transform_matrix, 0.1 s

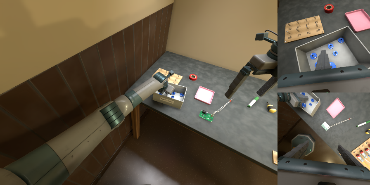R 437 -467 1139, 0 0 -100, 0 -100 0, 128. L 737 -270 844, 39 -40 -83, -71 -71 0, 0. Camera 135 -11 1515, 68 -6 -73, -9 -100 0
right matrix: 1.000 -0.001 0.000 0.437 -0.001 -1.000 0.002 -0.467 0.000 -0.002 -1.000 1.139; gripper: 0.128
left matrix: 0.586 -0.708 0.393 0.737 -0.587 -0.706 -0.396 -0.270 0.558 0.001 -0.830 0.844; gripper: 0.000

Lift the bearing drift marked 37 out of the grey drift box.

right matrix: 1.000 -0.001 0.001 0.437 -0.001 -1.000 0.001 -0.467 0.001 -0.001 -1.000 1.139
left matrix: 0.606 -0.696 0.385 0.734 -0.583 -0.718 -0.380 -0.269 0.541 0.006 -0.841 0.850; gripper: 0.012
